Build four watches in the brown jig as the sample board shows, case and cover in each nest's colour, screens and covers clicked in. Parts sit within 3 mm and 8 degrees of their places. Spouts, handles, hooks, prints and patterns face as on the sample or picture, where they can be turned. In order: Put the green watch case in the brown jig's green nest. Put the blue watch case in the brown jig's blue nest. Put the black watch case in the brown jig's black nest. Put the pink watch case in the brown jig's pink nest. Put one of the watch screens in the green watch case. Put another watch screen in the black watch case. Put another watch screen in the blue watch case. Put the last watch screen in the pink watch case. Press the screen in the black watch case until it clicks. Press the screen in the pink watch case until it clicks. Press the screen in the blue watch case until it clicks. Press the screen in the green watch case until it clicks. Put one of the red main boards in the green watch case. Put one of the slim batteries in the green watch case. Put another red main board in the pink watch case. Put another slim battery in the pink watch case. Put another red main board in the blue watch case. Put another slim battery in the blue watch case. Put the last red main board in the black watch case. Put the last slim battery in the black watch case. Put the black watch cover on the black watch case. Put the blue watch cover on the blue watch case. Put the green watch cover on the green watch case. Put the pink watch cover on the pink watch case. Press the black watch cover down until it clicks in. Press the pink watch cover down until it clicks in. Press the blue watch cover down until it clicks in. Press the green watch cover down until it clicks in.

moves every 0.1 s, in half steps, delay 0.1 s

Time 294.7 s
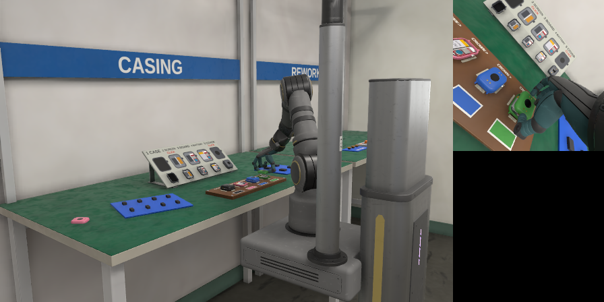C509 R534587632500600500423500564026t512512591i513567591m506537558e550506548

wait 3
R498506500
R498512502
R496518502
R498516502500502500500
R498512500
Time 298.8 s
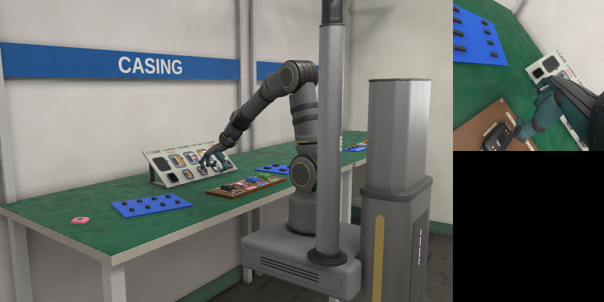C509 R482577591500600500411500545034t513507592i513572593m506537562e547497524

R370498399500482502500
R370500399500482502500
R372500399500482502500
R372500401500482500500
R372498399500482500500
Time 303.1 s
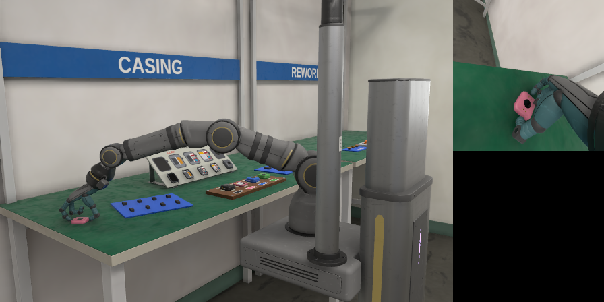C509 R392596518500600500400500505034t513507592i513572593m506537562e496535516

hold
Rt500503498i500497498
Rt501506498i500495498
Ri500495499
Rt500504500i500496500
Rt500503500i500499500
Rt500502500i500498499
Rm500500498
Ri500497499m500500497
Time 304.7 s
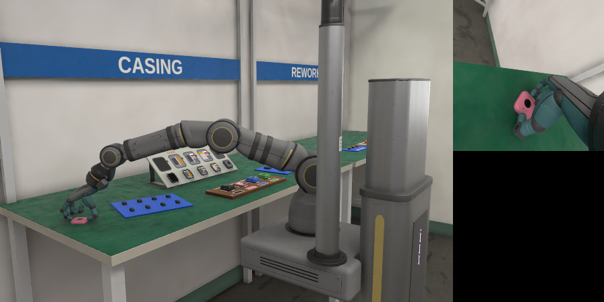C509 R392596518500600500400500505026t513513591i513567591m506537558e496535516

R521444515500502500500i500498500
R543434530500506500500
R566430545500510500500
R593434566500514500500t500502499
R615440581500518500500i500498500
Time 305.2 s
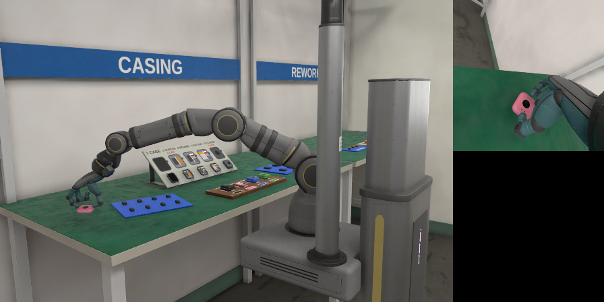C509 R399584523500600500400500509025t513513591i513566591m506537558e504521518

R630458591500520500500
R638474597500522498500
R642490600500522498500
R642496600500522498500
R642498600500522498500
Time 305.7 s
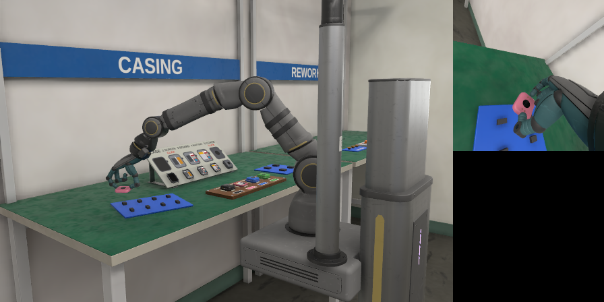C509 R422577540499600500402499521025t513514590i513566592m506537558e521506520

R642500600500522498500
R642500600500522498500
R640500600500522498500
R640500598500522498500
R640500600500522498500
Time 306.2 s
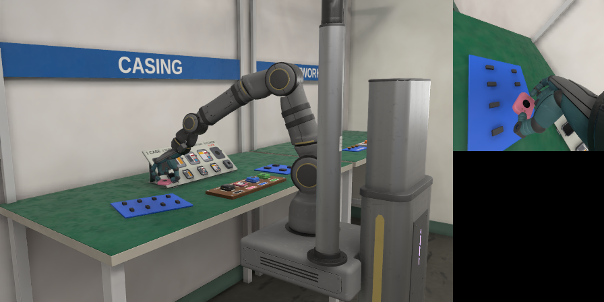C509 R453577563499600500407499537025t513514590i513566592m506537558e542497520

R640502598500522498500
R640504598500522498500
R638510599500522498500
R638518599500522500500
R636528599500522500500
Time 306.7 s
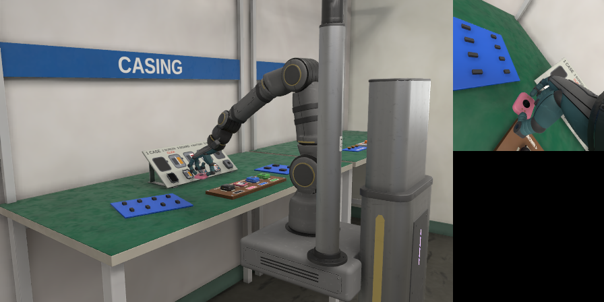C509 R478578581500600500413500550025t513514590i513566592m506537558e550496519

R634536595500520500500
R619538583500518498500
R601536570500516498500
R572530551
R547522534502508500500
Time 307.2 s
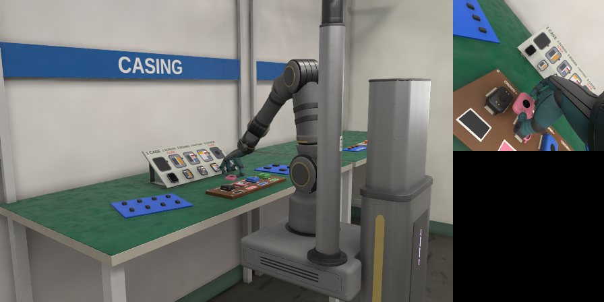C509 R505585601500600499422500562025t513514590i513566592m506537558e550497525

R525512519502504500500
hold
hold
hold
hold
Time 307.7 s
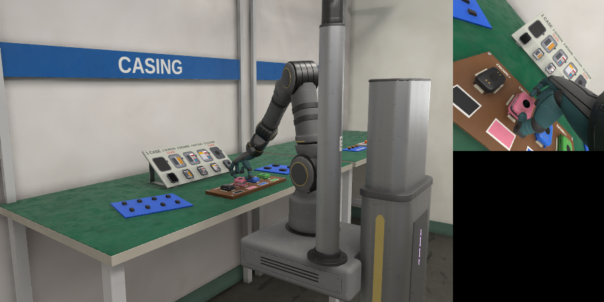C509 R510587604500600500423500564025t513514590i513566592m506537558e549497527

hold
hold
R498500500
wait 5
R500506502490500508500
R500510502485500515500
R500514504483502517500
R500512502488502512500e487508519
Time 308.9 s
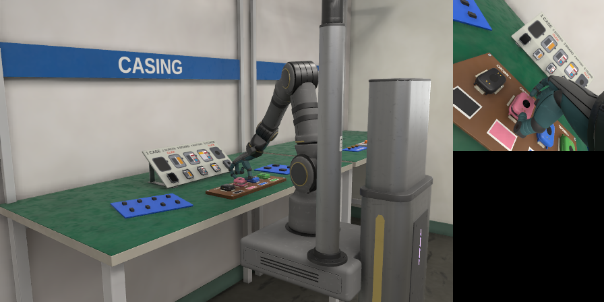C509 R509588604497600497423500564025t513514590i513566592m506537558e549498528

R500508502
R500506500
hold
hold
hold
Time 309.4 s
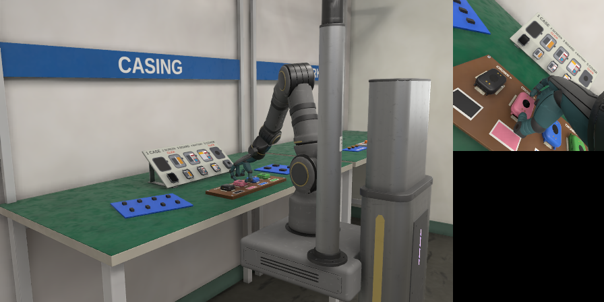C509 R509590604491599491424499565025t513514590i513566592m506537558e547499530

hold
Rt500501500i500499499
Rt500499500i500499500
Rt499499500i500501500
Rt499498500i500502500
Rt500497501i500504501m500500501
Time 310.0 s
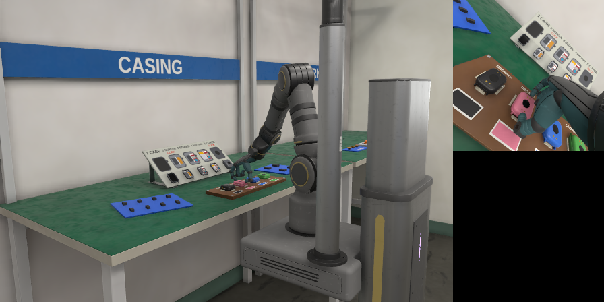C509 R509590604491599492424499565025t513513590i513566591m506537558e547499530

Rt500496501i499504501m500500503
Rm500500504
hold
Rt500499501i500501500
Rm500500501
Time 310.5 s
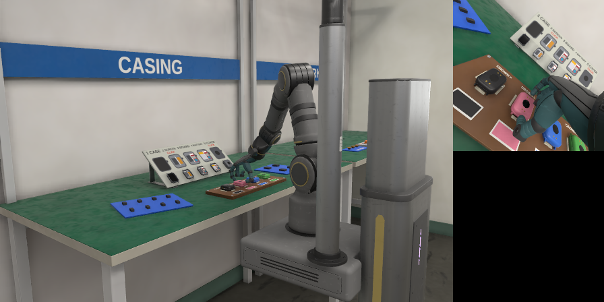C509 R509590604491599492424499565032t513509592i512570592m506537561e547499530

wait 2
R500490502
R500478502
R500462502
R500454500
R500462500
hold
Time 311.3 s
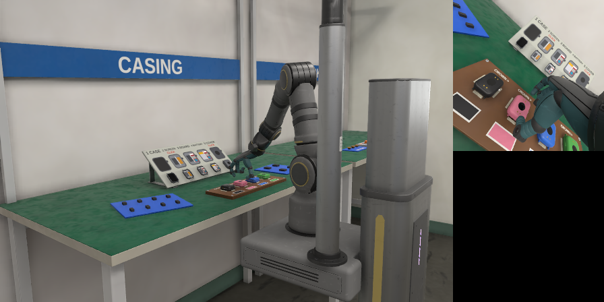C509 R509585604491599492424499565032t512508592i512571592m506537562e548498528

hold
hold
hold
Rt504501501i500502501m500500501
Rt523513503i501515503m499499513
Rt541532497i503531501m498524538
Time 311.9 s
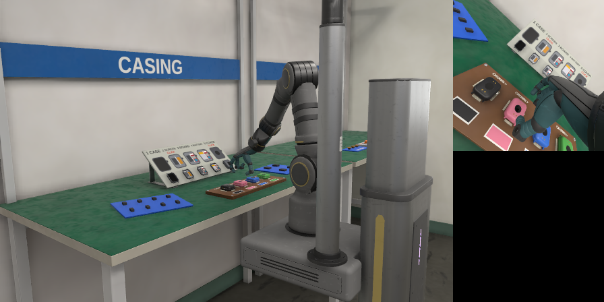C509 R509582604491599492424499565032t518510594i512574594m505536565e549497527

Rt543550485i506539494m497568538
Rt525560472i508532489m499586515
Rt499553470i507519489m500569491
Rt487535478i505510492
Rt490515490i501501499m501509493
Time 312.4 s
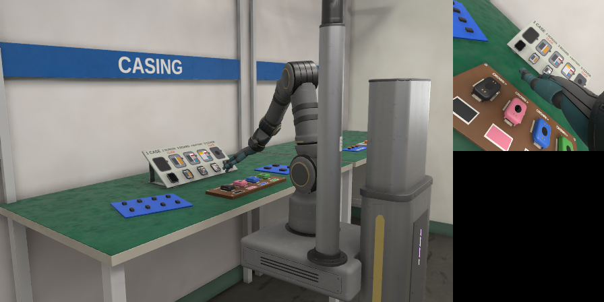C509 R509582604491599492424499565029t560576568i521617585m503619595e549497527

Rt494498503i495483514m500483510
Rt493482511i492454525m500443512
Rt483470512i493432520m501419485
Rt473462502i497440509m502433463
Rt475468495i500464500m502466460
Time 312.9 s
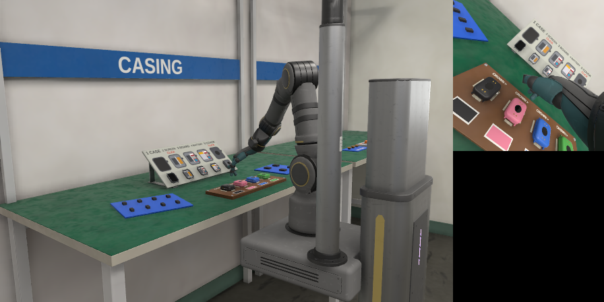C509 R509582604491599492424499565000t536560574i513558608m504545585e549497527

Rt483480495
Rt492490497i500496499
Ri500497499m500500497
R496500498500496502500i500497499
R492500490502488508500t499499499i501497499
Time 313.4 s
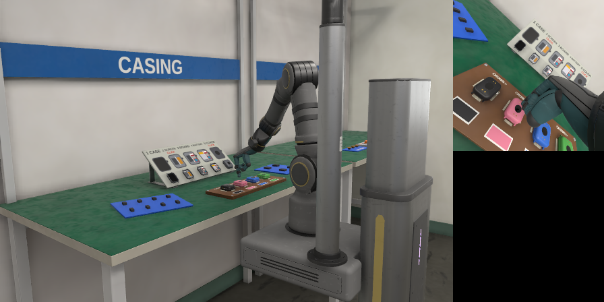C509 R509582604491599492424499565000t520539569i514543605m505537563e549497527

R481502477505474516500t499499499
R468502459511456526500t499499499
R458502446519444533500t499499499
R451504438523436537500
R456504444523442535500t499500500
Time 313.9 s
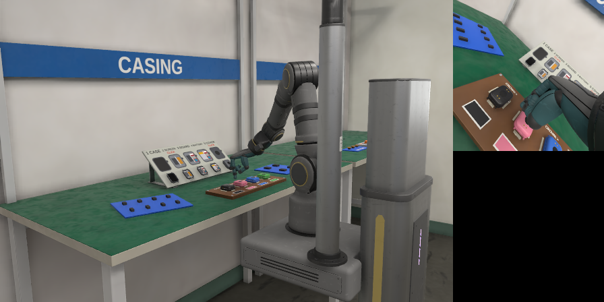C509 R504583597479598494412484544000t519537568i515539604m505537562e550497527

R464502457519454527500i499501500
R479506473515470517500
R489512486
R496520494i500501500
R498522500
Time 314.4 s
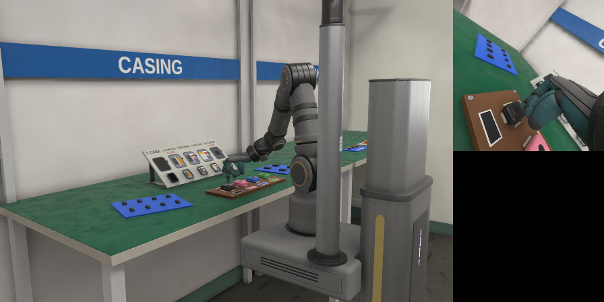C509 R498584590465594498408466517000t518537567i515538604m505537562e548499531

R500522500i500501500
R500524502i500501500
R500522500
R500526502
R500528502
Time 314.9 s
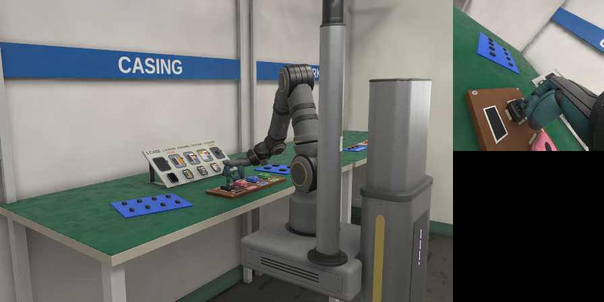C509 R498587590464593498408465517000t518537568i515538604m505537562e547499533

hold
Ri499501500
Ri499501501
R498502504500500500500
Ri499502501
Ri499503501
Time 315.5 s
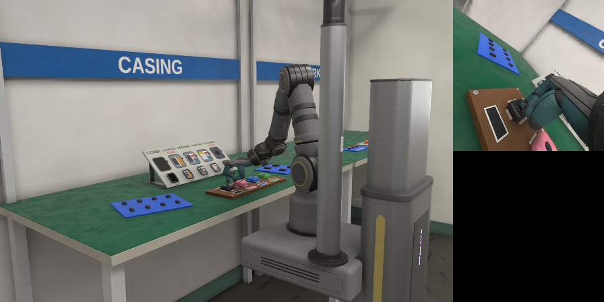C509 R498587589464593498408464516000t518537568i515540604m505537562e547499533

Ri499503501
hold
Ri499503501
R498500502
R498498502498500496500
R500488504498500494500i499503501
R504474508
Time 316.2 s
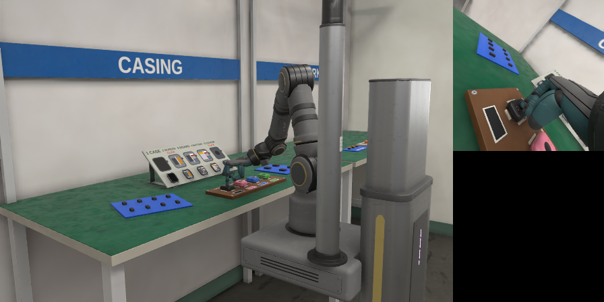C509 R498587590464593498408464516000t518537568i514541605m505537562e547499533

R517466519i500499500
R534470541
R550482560i500498499
R559498572
R555510566
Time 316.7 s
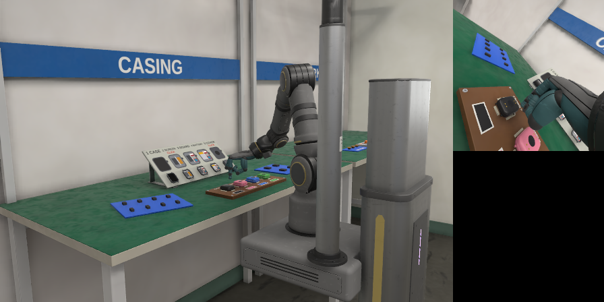C509 R502581595466594497407467517000t518537568i514541605m505537562e548499533

R540524548i500499500
R523528527i500498500
R510528512i500499500
R502526504i500501500
R500524502i500501500
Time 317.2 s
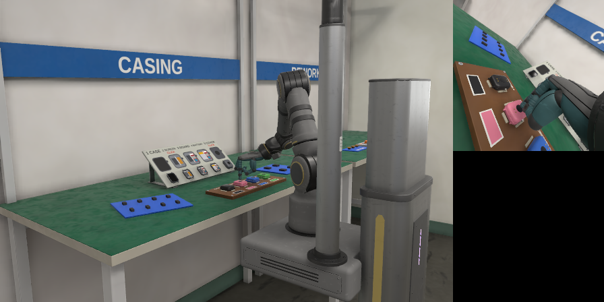C509 R510585604466594497407467517000t518537568i515539604m505537562e547503542

R498524500
R500528500i500502501
R500530500
R498530500
Ri499501500
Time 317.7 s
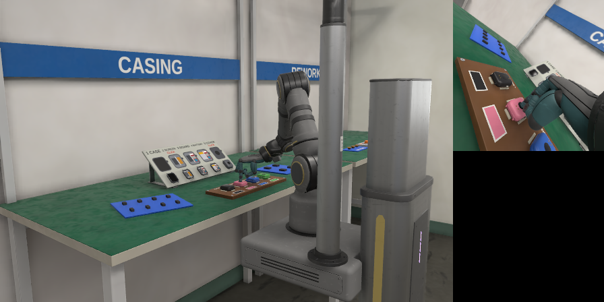C509 R510587604464593498408465516000t518537568i515541605m505537562e547504544

hold
Ri500499500
hold
R496528502
R496514502
R496496502i499501500
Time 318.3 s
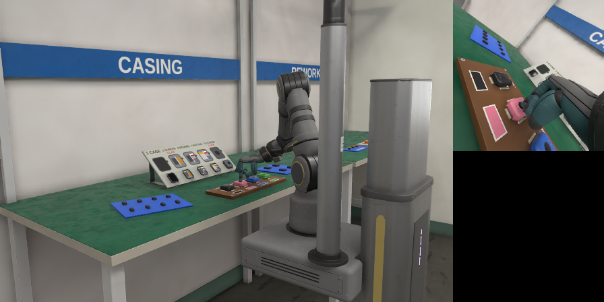C509 R510587604464593498408465516000t518537568i515541605m505537562e547504544

R500480504
R506468510i499501500
R525462527
R542472548i500501500
R557488564
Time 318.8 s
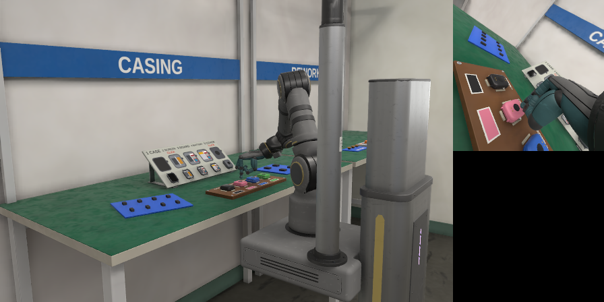C509 R511583606466594497407466517000t518537568i515539604m505537562e547503542

R561504568i500501500
R550518554i500501500
R533528537i500501500
R517530519i499502501
R506526508
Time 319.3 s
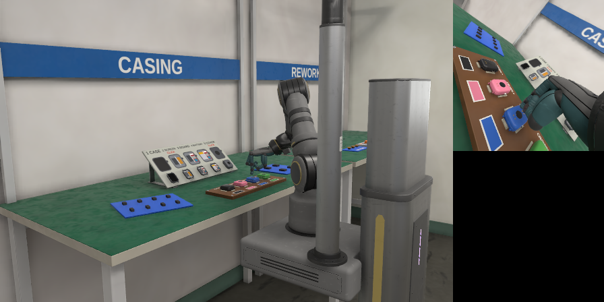C509 R521584618466594497407467517000t518537568i515538604m505537562e549510553

R502524502i499503501
R500524500i500501500
R498526500i500501500
R498532500i500502501
Ri500501500
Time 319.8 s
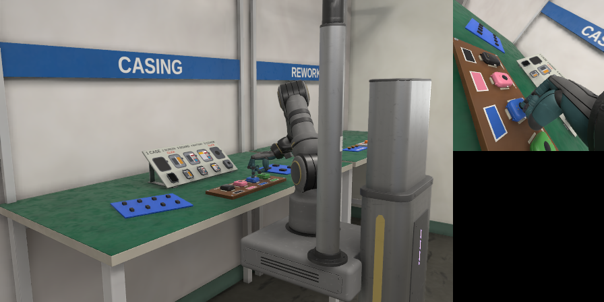C509 R522587618465594498408466516000t518537568i515539604m505537562e549511554

R498530500
Ri500501500
R498502504500500500500i500501500
hold
hold
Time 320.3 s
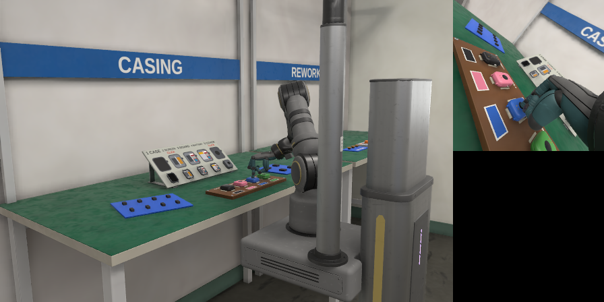C509 R522587619464593498408465516000t518537568i515540604m505537562e549511554

Ri499501500
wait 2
R500498500498500498500
R500494498498500496500
R502480502
R506470508
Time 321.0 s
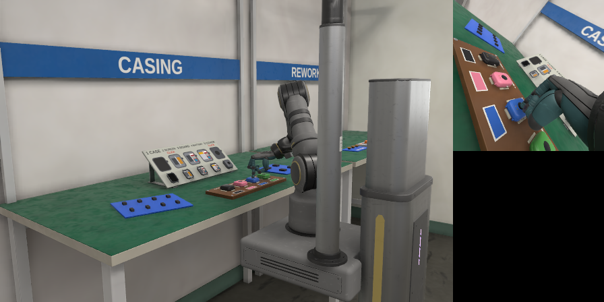C509 R522586619465594497407466517000t518537568i515539604m505537562e549511554

R523466527i500501500
R540474548
R555490566i500501500
R557504570i500501500
R546518556i500501500
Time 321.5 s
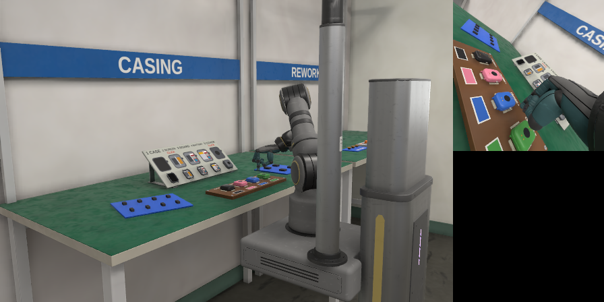C509 R529581626466594497407467516000t518537568i515538604m505537562e551513557

R531526537i500501500
R515530519i499500500
R506526508i499500500
R500524502i500501501
R500524500i500502501
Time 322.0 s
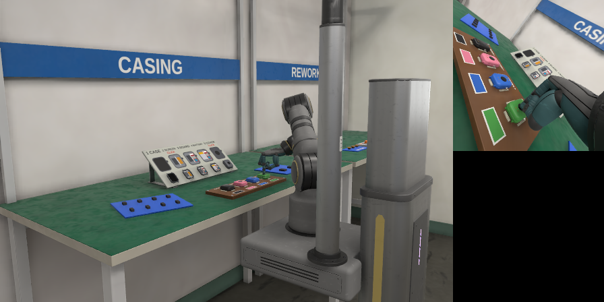C509 R534586633465594497407466516000t518537568i515538604m505537562e554521564

R500526500i500503501
R500532500
R498532500i499502501
Ri499503501
hold
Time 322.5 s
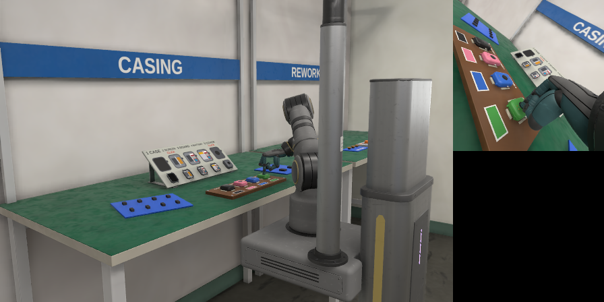C509 R534587633464593498408465516000t518537568i515540605m505537562e555522564

hold
R494514502
R494496502
R498472500i499501500
R506446498
R526418489
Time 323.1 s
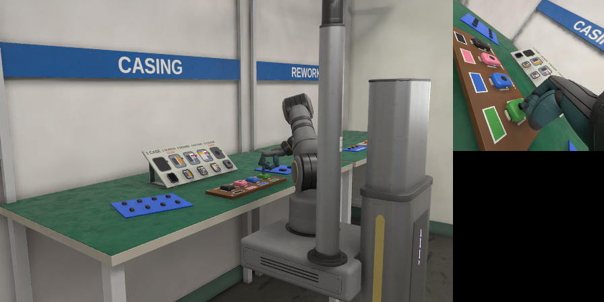C509 R534585633465594497407466517000t518537568i514541605m505537562e554521564

R547402480i500499500
R569400471i500498500
R581406465i500499500e521470471
R577426467
R561448474
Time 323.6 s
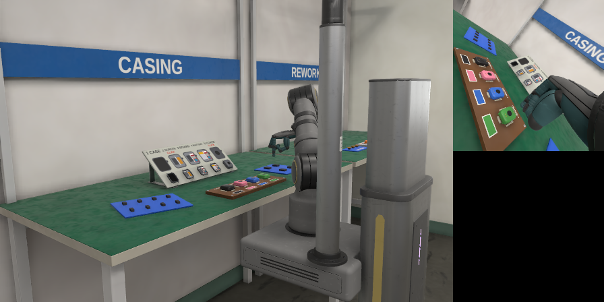C509 R545566628466594498407467517000t518537568i514540605m505537562e558514558

R535472485
R516488493
R504496500
hold
hold
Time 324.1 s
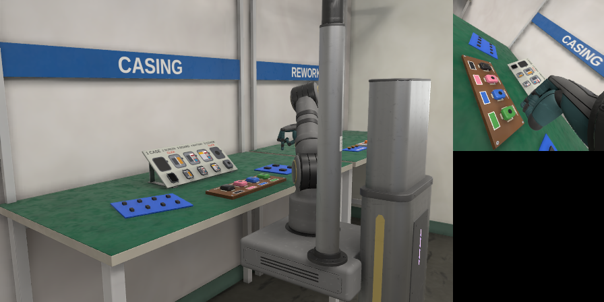C509 R552561626466594497407466517000t518537568i514541605m505537562e560513556

hold
Rt500500502i500502501m500500501
Rt499498515i499514503m500500510
Rt497484532i500532503m499510528
Rt496464535i501540501m498535540
Rt496456522i503538497m499547533
Ri504524496m499543516
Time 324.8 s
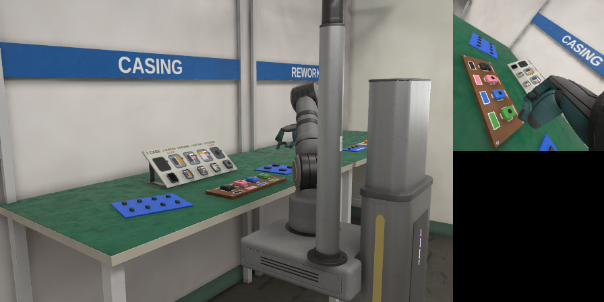C509 R552561626466594497407466517032t514517603i514571608m504553597e560513556

Rt499481498m500524502
Rm500512499
Rt500496499
hold
hold
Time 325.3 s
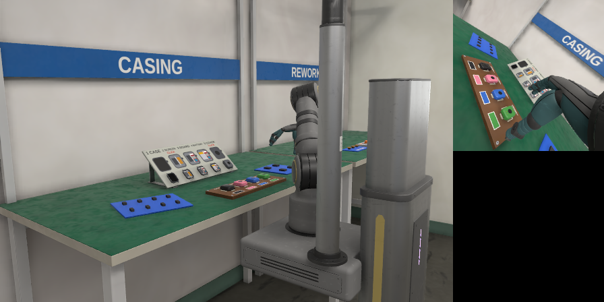C509 R552561626466594497407466517080t513490603i518589604m503589605e560513556

hold
hold
hold
hold
hold
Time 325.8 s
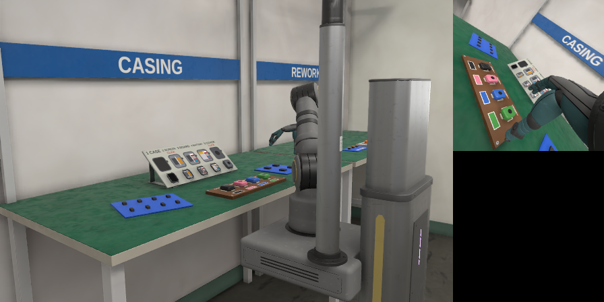C509 R552561626466594497407466517080t513490603i518589604m503590605e560513556

hold
hold
hold
hold
hold
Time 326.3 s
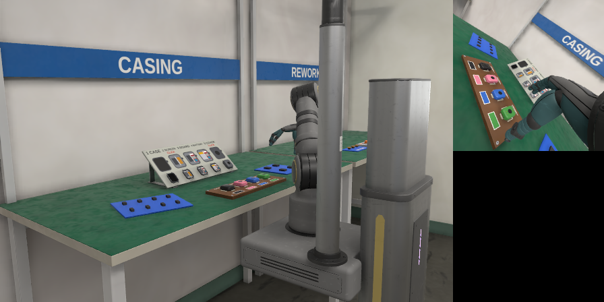C509 R552561626466594497407466517080t513490603i518589604m503590605e560513556

done
